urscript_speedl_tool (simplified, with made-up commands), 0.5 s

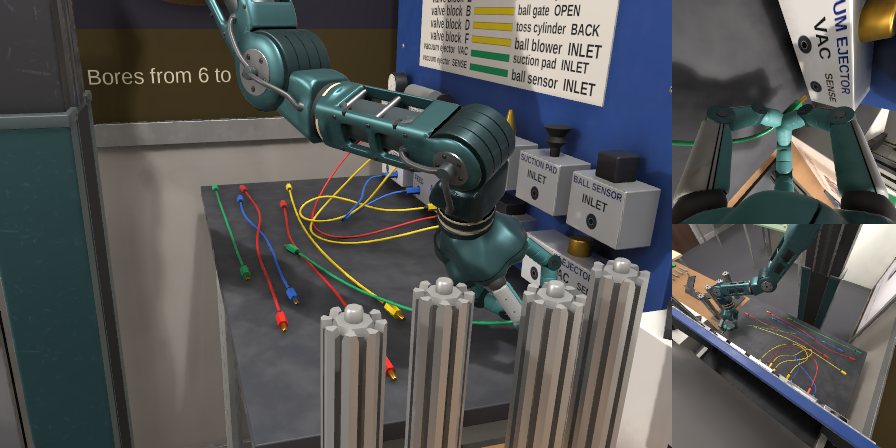R 234 331 617, 64 76 4, 59 -46 -67, 0, tips 0 -10 137, 5 3 134, -9 5 138. Base. Camera 375, 0 34 94, 100 -1 0

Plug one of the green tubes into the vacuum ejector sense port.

speedl(in_tool([0.006, 0.004, 0.004, 0.02, 0.03, -0.03]), a=5)
rq_move(254)
set_thumb([0.000, 0.000, 0.000])
set_index([0.000, 0.000, 0.000])
set_middle([0.000, 0.000, 0.000])
set_base([0.000, 0.000, 0.000])
